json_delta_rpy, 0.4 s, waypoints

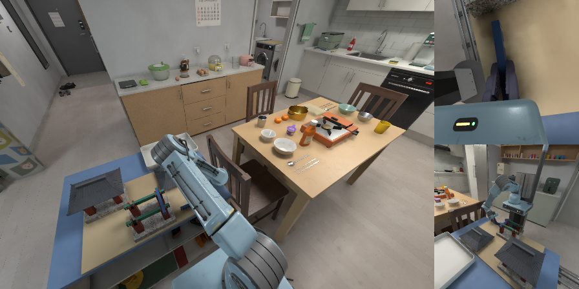R 460 16 34, 7 72 -69, 100 -9 0, 11. Base. Camera 13 141 810, 66 -39 -65, -51 -86 0

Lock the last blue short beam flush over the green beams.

{"arm": {"position": {"x": 12.4, "y": 49.2, "z": 109.9}, "rotation": {"roll": 0.0, "pitch": 0.1, "yaw": -26.1}, "grip": 0.00}, "base": {"forward": 0.0, "left": 0.2, "turn_left": 0.0}}
